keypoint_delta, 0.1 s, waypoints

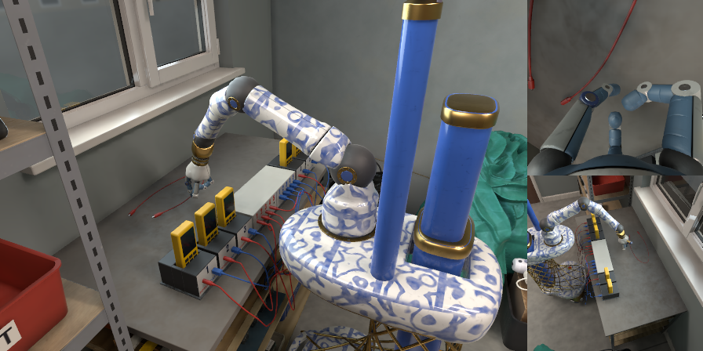R -287 702 1193, -28 95 10, 89 30 -36, 10, tips 0 0 146, 16 9 108, -17 10 109. Base. Camera 1501, -2 47 88, 100 4 0

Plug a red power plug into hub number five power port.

R496467501505502497497499500t500500501i501500500m500500501 B500501500
